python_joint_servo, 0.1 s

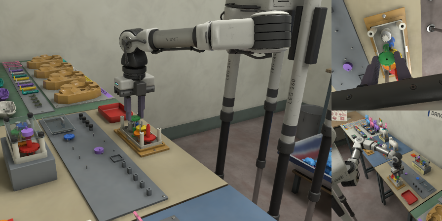R joints -60 101 94 125 83 80 26, 636 -15 75, 1 0 -100, -100 0 -1, 30. Torso joints 610. Base. Camera 1036 792 457, -50 -78 -38, -85 53 3
arm.servo_j([-1.049, 1.771, 1.636, 2.183, 1.450, 1.405, 0.455])
arm.gripper.move(0.030)
torso.move(0.610)
base.move(0.000, 0.000, 0.000)

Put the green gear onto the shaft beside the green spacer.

arm.servo_j([-1.044, 1.757, 1.663, 2.184, 1.477, 1.390, 0.450])
arm.gripper.move(0.000)
